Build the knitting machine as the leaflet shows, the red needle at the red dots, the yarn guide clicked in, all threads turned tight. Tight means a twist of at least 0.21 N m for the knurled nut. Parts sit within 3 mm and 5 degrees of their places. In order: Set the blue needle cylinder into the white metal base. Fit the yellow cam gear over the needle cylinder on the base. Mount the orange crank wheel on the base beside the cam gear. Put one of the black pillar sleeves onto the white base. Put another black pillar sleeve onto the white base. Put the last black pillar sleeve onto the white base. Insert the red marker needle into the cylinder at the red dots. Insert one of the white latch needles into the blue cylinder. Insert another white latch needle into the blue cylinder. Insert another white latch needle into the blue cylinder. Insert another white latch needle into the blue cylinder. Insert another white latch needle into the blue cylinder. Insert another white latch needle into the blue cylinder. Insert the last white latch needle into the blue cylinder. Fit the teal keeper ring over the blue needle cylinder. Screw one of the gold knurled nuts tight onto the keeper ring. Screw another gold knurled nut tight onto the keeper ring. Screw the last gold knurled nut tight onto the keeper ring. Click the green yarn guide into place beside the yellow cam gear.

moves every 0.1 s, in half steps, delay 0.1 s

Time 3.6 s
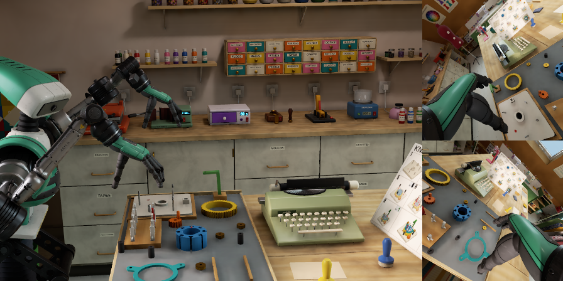C513 R448607596500600500599499513096t515488623i521606624m504606625r487607622l472604602e369614559 L456589702500600501401500487096t515512623i521394624m504394625r487393622l472396602e395570772

hold
B500496497
B499485491
B498473485
B498466481
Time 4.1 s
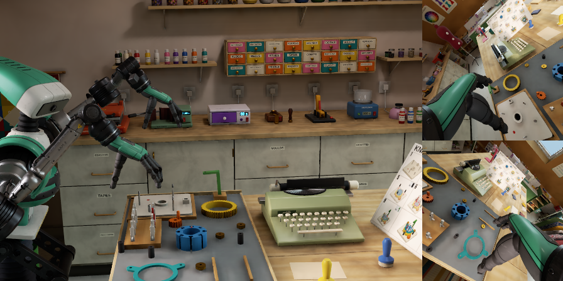C513 R446606592501600499599500512096t515488623i521606624m504606625r487607622l472604602e368614556 L456589698500600500401500489096t515512623i521394624m504394625r487393622l472396602e396570769

B498467481
B498476485
B499489493
hold
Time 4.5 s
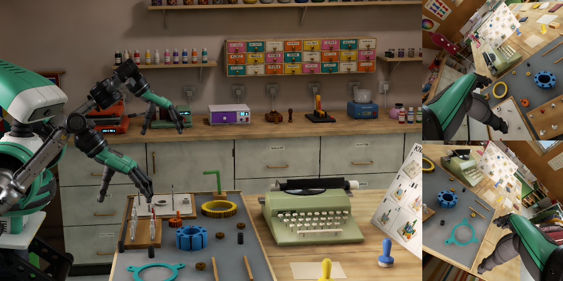C513 R443608570500600501600500507096t515488623i521606624m504606625r487607622l472604602e362614541 L457589675500600502400500494096t515512623i521394624m504394625r487393622l472396602e401570752

hold
hold
L500500492
hold
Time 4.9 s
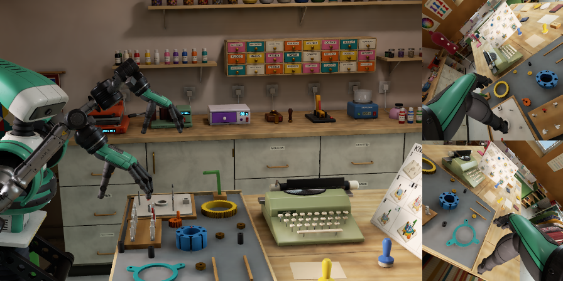C513 R443607574501600500600499507096t515488623i521606624m504606625r487607622l472604602e362614541 L457589679500600500400500493096t515512623i521394624m504394625r487393622l472396602e401570752

hold
hold
hold
hold
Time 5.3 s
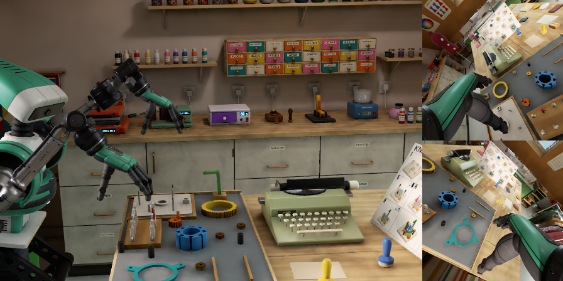C513 R443607572500600500600500507096t515488623i521606624m504606625r487607622l472604602e362614541 L457589678500600501400500494096t515512623i521394624m504394625r487393622l472396602e401570751

R500502498 L500502498
R502512498e510518502 L502512498e522540495
R502530500500500502500e520546505 L504532500500500502500e546586490
R504546502e526568507 L506550502e553608486
